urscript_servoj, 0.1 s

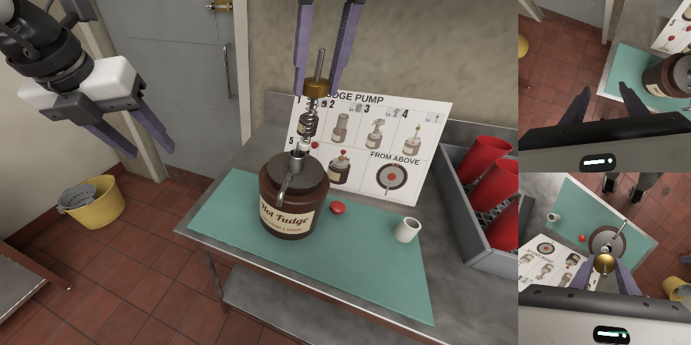R joints 125 4 -96 46 -62 111 -142, 510 -52 369, 0 0 -100, -14 99 0, 46. L joints 113 62 -85 117 -84 92 -114, 458 251 259, 38 -8 -92, 14 -98 14, 66. Torso joints 372. Base. Camera 154 9 488, 74 7 -67, 9 -100 0
servoj([2.1749, 0.0611, -1.6675, 0.8086, -1.0814, 1.9410, -2.4739]) # right
rq_move(163) # right
servoj([1.9767, 1.0796, -1.4807, 2.0482, -1.4739, 1.5982, -1.9878]) # left
rq_move(123) # left
set_torso([0.372])
set_base([0.000, 0.000, 0.0000])

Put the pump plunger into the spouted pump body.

servoj([2.1603, 0.0261, -1.6534, 0.7697, -1.0926, 1.9384, -2.5691]) # right
rq_move(177) # right
servoj([1.9764, 1.0798, -1.4803, 2.0481, -1.4733, 1.5974, -1.9882]) # left
